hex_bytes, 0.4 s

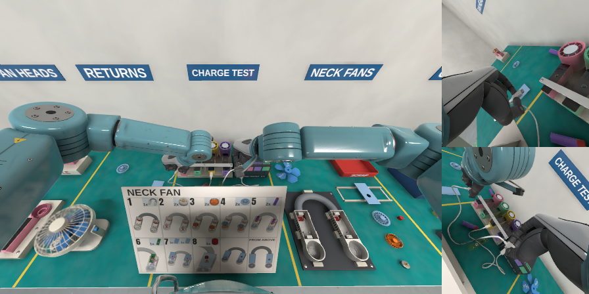R 65 391 294, 0 100 0, -34 0 94, 11, tips 16 32 125, 21 59 125, 5 58 126. L -168 472 328, -7 100 2, 96 7 -26, 0, tips 18 -35 105, 19 -56 107, 7 -44 63. Base. Head 0 46. Camera 602, 0 72 70, 100 0 0

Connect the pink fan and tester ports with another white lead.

800802804800800800FF58008008008008008008008008007D7819A8D7957934ECFFF800800800800800800800800800800800800800800
